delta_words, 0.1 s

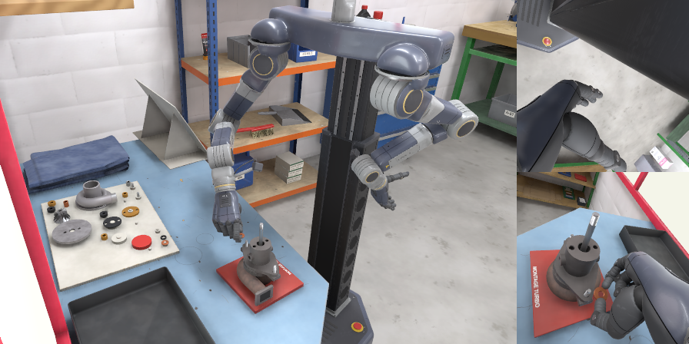R -29 761 936, 24 97 -4, -3 -4 -100, 8, tips 18 30 107, 18 62 108, 6 45 64, -10 42 57, -22 41 52. L 489 739 1193, 90 14 42, 23 -96 -17, 96, tips 15 12 123, 21 -106 124, 4 -106 125, -13 -107 122, -28 -104 102. Base. Camera 869, 2 50 86, 100 -3 0

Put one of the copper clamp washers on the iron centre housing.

R right 4 up 1 near 3 tipaway 0 close 8t500502498i500496498m500500500r500499501l501500500 L right 0 tipaway 0 B500500500
